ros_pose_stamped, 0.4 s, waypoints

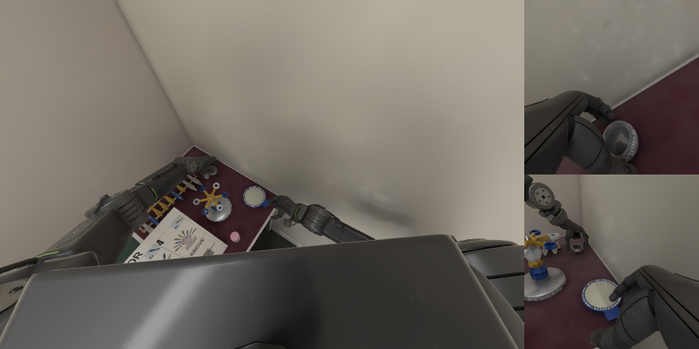R 322 -59 122, -6 57 -82, 99 10 0, 28, tips 13 11 105, 12 67 106, 6 37 63, -9 34 56, -18 33 50. L 580 204 33, 0 -1 -100, -91 43 0, 61, tips 13 -2 105, 20 -76 106, 5 -77 105, -8 -34 56, -18 -33 50. Base. Head -5 61. Camera 118 -6 781, 48 -4 -88, -9 -100 0
right_pose: {position: {x: 0.3216, y: -0.0595, z: 0.1224}, orientation: {x: -0.640, y: -0.708, z: -0.200, w: 0.221}}
right_gripper: {position: 0.0279}
right_thumb: {thumb_x: 0.0128, thumb_y: 0.0113, thumb_z: 0.1049}
right_index: {index_x: 0.0121, index_y: 0.0671, index_z: 0.1055}
right_middle: {middle_x: 0.0056, middle_y: 0.0365, middle_z: 0.0626}
right_ring: {ring_x: -0.0086, ring_y: 0.0335, ring_z: 0.0558}
right_little: {little_x: -0.0177, little_y: 0.0328, little_z: 0.0504}
left_pose: {position: {x: 0.5803, y: 0.2043, z: 0.0330}, orientation: {x: 0.536, y: -0.844, z: 0.003, w: 0.002}}
left_gripper: {position: 0.0614}
left_thumb: {thumb_x: 0.0125, thumb_y: -0.0024, thumb_z: 0.1050}
left_index: {index_x: 0.0199, index_y: -0.0762, index_z: 0.1057}
left_middle: {middle_x: 0.0053, middle_y: -0.0767, middle_z: 0.1051}
left_ring: {ring_x: -0.0081, ring_y: -0.0335, ring_z: 0.0557}
left_little: {little_x: -0.0179, little_y: -0.0326, little_z: 0.0498}
base: {forward: 0.0000, left: 0.0000, turn_left: 0.000}
head: {pan: -0.086, tilt: 1.064}

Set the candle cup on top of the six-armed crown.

right_pose: {position: {x: 0.3215, y: -0.0593, z: 0.1224}, orientation: {x: -0.640, y: -0.708, z: -0.200, w: 0.221}}
right_gripper: {position: 0.0306}
right_thumb: {thumb_x: 0.0128, thumb_y: 0.0083, thumb_z: 0.1049}
right_index: {index_x: 0.0131, index_y: 0.0701, index_z: 0.1055}
right_middle: {middle_x: 0.0056, middle_y: 0.0365, middle_z: 0.0623}
right_ring: {ring_x: -0.0087, ring_y: 0.0341, ring_z: 0.0550}
right_little: {little_x: -0.0178, little_y: 0.0328, little_z: 0.0500}
left_pose: {position: {x: 0.5805, y: 0.2044, z: 0.0315}, orientation: {x: 0.537, y: -0.844, z: 0.002, w: 0.001}}
left_gripper: {position: 0.0596}
left_thumb: {thumb_x: 0.0125, thumb_y: -0.0034, thumb_z: 0.1050}
left_index: {index_x: 0.0199, index_y: -0.0742, index_z: 0.1057}
left_middle: {middle_x: 0.0053, middle_y: -0.0737, middle_z: 0.1051}
left_ring: {ring_x: -0.0080, ring_y: -0.0336, ring_z: 0.0560}
left_little: {little_x: -0.0179, little_y: -0.0326, little_z: 0.0501}
base: {forward: 0.0001, left: 0.0000, turn_left: 0.000}
